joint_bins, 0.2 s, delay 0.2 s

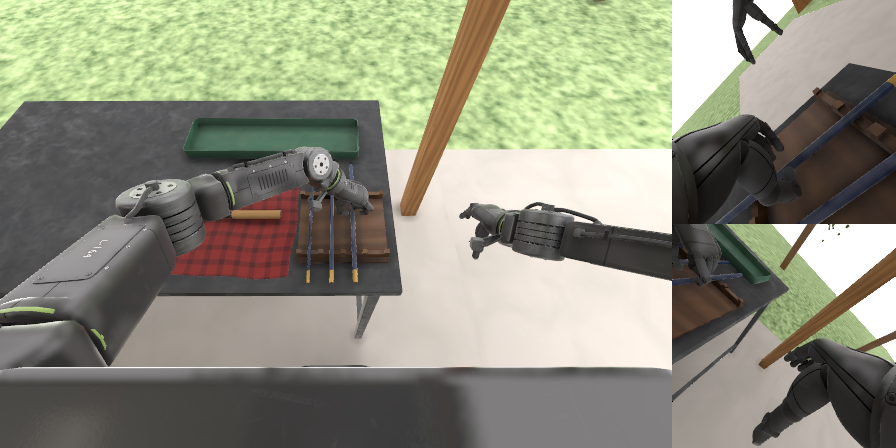R joints 77 77 -115 125 22 -48 80, 425 -297 111, 0 0 -100, 100 1 0, 81, tips 13 -10 103, 18 89 104, 3 90 105, -11 90 102, -24 88 86. L joints 60 12 -87 59 98 -47 -56, 522 -46 42, -1 0 -100, 0 100 0, 13, tips 14 -21 91, 14 -58 91, 5 -37 62, -8 -34 55, -18 -33 50. Torso joints 869. Base. Head 0 59. Camera 122 -2 663, 51 0 -86, 0 -100 0

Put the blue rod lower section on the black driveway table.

128 128 128 128 128 128 128 255 128 128 128 128 128 128 128 128 128 128 128 128 128 128 128 127 128 128 128 128 128 128 41 128 128 128 128 128 128 128 128 128 128 128 128 128 128 128 128 128 128 128 128 128
